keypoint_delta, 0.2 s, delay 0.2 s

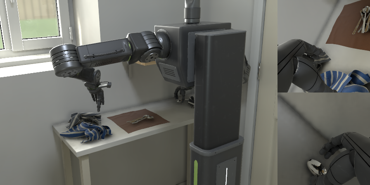R 244 597 1827, -8 99 12, -52 -15 84, 43, tips 12 12 105, 20 67 106, 6 68 106, -8 33 55, -18 33 50. L -200 469 1360, 0 100 0, -5 0 -100, 81, tips 13 10 103, 18 -89 104, 3 -90 105, -11 -90 102, -24 -88 86. Base. Camera 1420, -1 29 96, 100 3 0

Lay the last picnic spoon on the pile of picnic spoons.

R499507500505499494500499502t500501500i500500500m500500500r500500499l500500499 L500500500500500500500500500
